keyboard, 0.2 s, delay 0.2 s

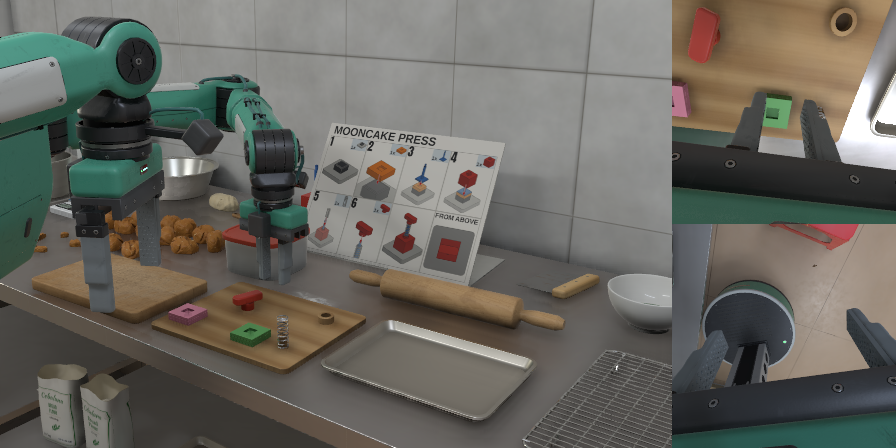R -203 274 704, 0 100 0, -13 0 -99, 110. L -102 467 1203, 0 100 0, 80 0 -60, 32. Base. Camera 575, 0 30 95, 100 0 0

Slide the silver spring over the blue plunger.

R> s1 L> d4 f3 s22
